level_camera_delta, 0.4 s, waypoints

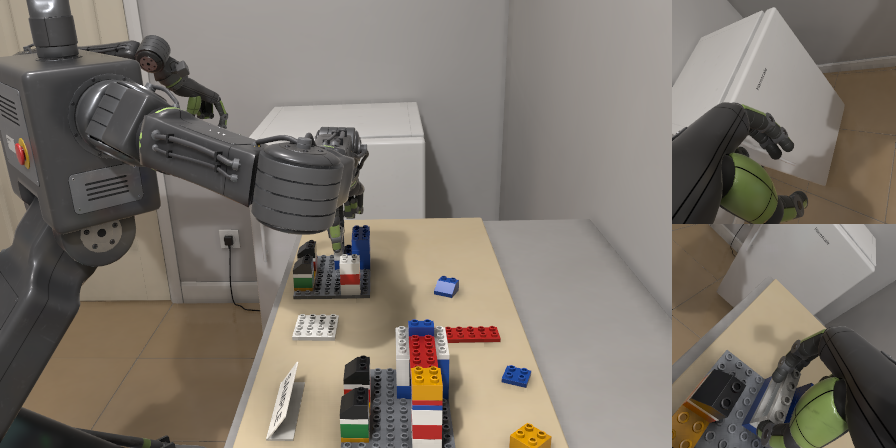R -21 440 1061, 4 100 3, -3 -3 100, 47, tips 16 13 124, 23 66 124, 6 85 125, -10 43 56, -22 41 51. L -326 339 1514, 0 100 1, -78 0 -63, 42, tips 15 -18 124, 23 -75 125, 6 -75 125, -10 -40 66, -22 -39 59. Base. Camera 1312, -2 36 93, 100 5 0

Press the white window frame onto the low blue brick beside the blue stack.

R500499499500500501508t500495500i501506501m500504500r500500500l500500500 L501500500500500500501t500500500i500500500m500500500l500500500 B500500500
